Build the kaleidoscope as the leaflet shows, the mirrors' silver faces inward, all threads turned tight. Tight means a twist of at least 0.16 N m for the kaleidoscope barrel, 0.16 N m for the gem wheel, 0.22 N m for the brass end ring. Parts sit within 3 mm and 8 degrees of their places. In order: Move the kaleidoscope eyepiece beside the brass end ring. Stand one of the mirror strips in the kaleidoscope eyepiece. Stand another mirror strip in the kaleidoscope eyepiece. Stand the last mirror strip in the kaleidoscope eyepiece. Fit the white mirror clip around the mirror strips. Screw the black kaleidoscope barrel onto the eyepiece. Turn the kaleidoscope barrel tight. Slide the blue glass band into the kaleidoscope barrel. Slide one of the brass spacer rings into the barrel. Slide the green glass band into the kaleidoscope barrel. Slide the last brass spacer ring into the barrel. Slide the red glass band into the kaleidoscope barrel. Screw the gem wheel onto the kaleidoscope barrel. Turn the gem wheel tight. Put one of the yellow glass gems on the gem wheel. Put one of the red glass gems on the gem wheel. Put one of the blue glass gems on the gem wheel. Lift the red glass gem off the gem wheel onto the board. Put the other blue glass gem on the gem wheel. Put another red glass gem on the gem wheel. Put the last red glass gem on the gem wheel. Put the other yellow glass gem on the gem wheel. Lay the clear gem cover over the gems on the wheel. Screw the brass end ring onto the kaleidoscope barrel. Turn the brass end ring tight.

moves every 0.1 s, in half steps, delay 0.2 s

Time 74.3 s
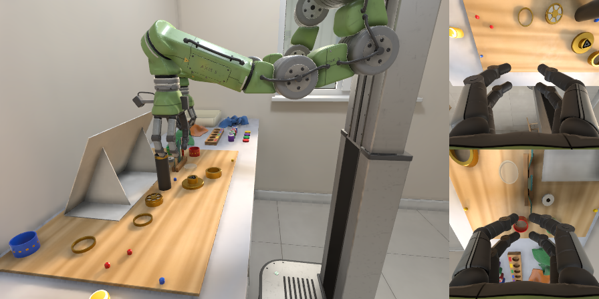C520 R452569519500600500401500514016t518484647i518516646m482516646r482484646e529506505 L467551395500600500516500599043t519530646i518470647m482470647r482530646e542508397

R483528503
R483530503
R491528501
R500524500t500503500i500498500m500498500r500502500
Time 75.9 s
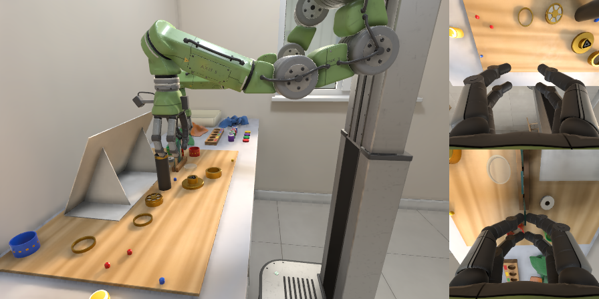C520 R449580520500600500401500514000t518495646i518509646m482506645r482494645e524507506 L467551395500600500516500599043t519530646i518470647m482470647r482530646e542508397

R502474499
R503474498
R503476498
R503480501
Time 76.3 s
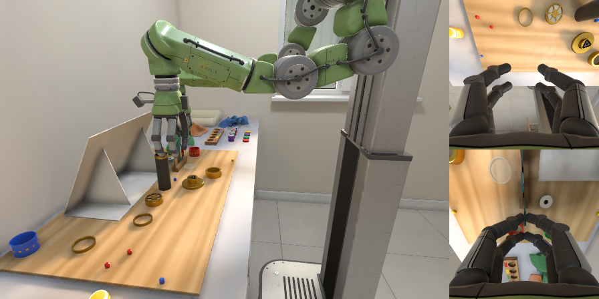C520 R448575520500600500401500514000t518495646i518509646m482506645r482494645e525506505 L467551395500600500516500599043t519530646i518470647m482470647r482530646e542508397

R501486502
hold
R502498499
hold
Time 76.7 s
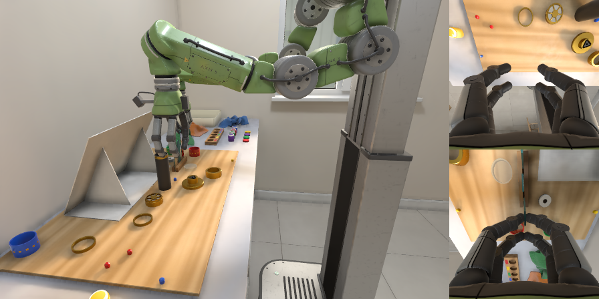C520 R448573520500600500401500514000t518495646i518509646m482506645r482494645e524505505 L467551394500600500516500599043t519530646i518470647m482470647r482530646e542508397

hold
hold
R513486499500496500500
R529474494500492500500
R550464478500480500500
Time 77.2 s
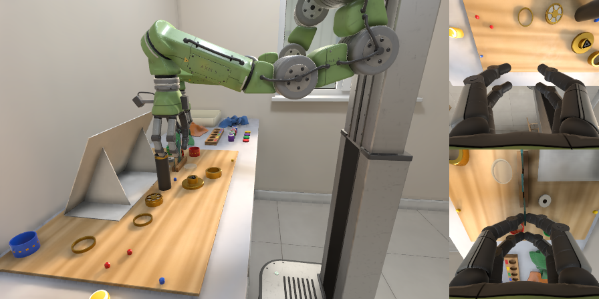C520 R449573520500600500401500514000t518495646i518509646m482506645r482494645e525505505 L467551394500600500516500599043t519530646i518470647m482470647r482530646e542508397

R569460459500464500500
R578462432500446500500
R578468406499434498500
R564482384499424498500e556516461
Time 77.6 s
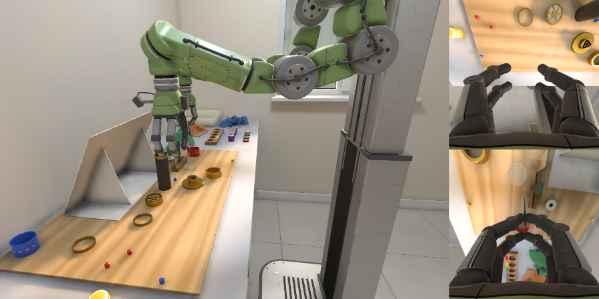C520 R460565514499600500400499493000t518495646i518509646m482506645r482494645e539508500 L467551395500600500516500599043t519530646i518470647m482470647r482530646e542508397

R548496373499420498500e538518462
R529508369498418497500
R509514367498420497500
R489518373497426499500
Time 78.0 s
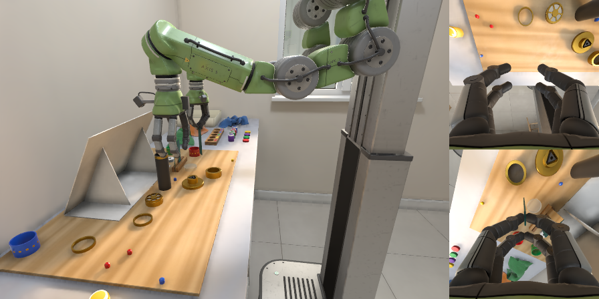C520 R472562488499600500419499441000t518495646i518509646m482506645r482494645e549512492 L467551394500600500516500599043t519530646i518470647m482470647r482530646e541508397

R470520384498434501500
R459518412498450501500
R458514441498468501500
R473516468498484501500
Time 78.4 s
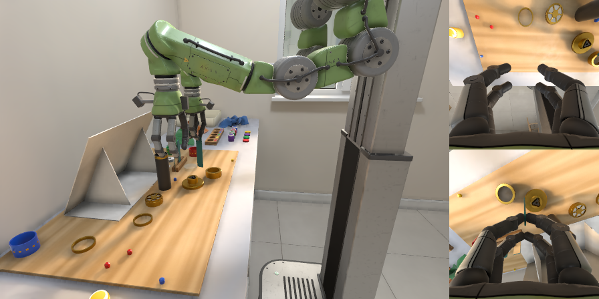C520 R468566462500600500460500408000t518495646i518509646m482506645r482494645e541512483 L467551394500600500516500599043t519530646i518470647m482470647r482530646e541508397

R488518489498494501500
R497512499
hold
hold
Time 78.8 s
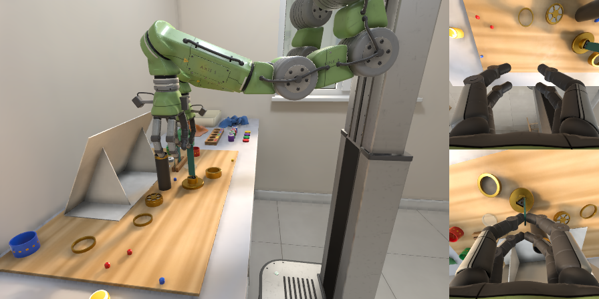C520 R463570456500600499470499405000t518495646i518509646m482506645r482494645e536512481 L467551394500600500516500599043t519530646i518470647m482470647r482530646e541508397

hold
hold
hold
hold
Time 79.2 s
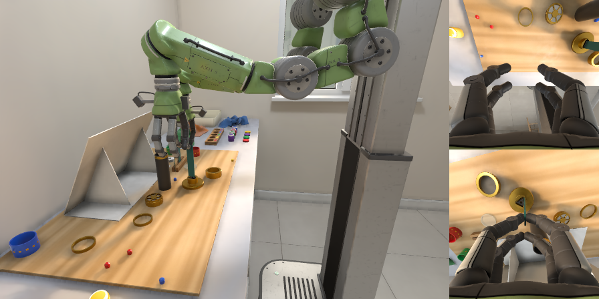C520 R463570456500600499470499405000t518495646i518509646m482506645r482494645e536512481 L467551394500600500516500599043t519530646i518470647m482470647r482530646e541508397

hold
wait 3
R502502503500498500500
R500506504500496500500
hold
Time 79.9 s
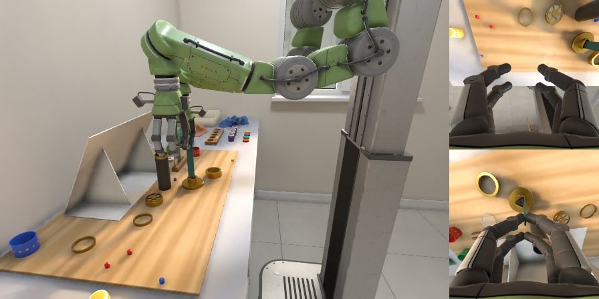C520 R463570456500600499470499404000t518495646i518509646m482506645r482494645e536512481 L467551394500600500516500599043t519530646i518470647m482470647r482530646e541508397

R501500502
hold
hold
R503502501
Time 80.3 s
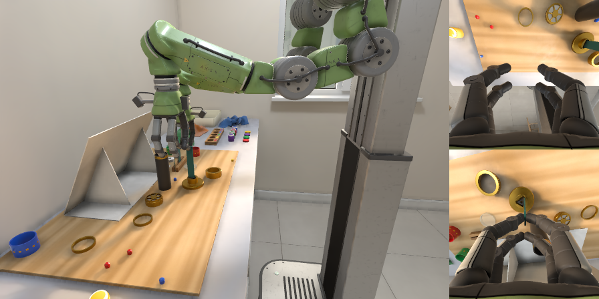C520 R462571457500600499472499404000t518495646i518509646m482506645r482494645e536512481 L467551394500600500516500599043t519530646i518470647m482470647r482530646e541508397

hold
R503504501
R504504502
R504508502
R501510502
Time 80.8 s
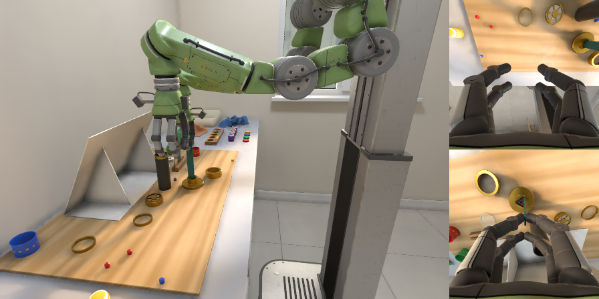C520 R462572457500600499472499404000t518495646i518509646m482506645r482494645e536513481 L467551394500600500516500599043t519530646i518470647m482470647r482530646e541508397

R501512502
R501514502
R503514501
R503512501
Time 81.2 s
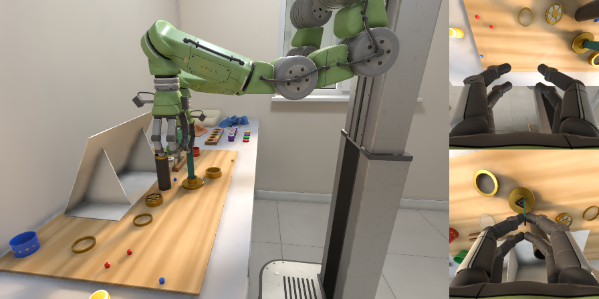C520 R462575457500600499472499404000t518495646i518509646m482506645r482494645e536514481 L467551394500600500516500599043t519530646i518470647m482470647r482530646e541508397

hold
hold
hold
hold
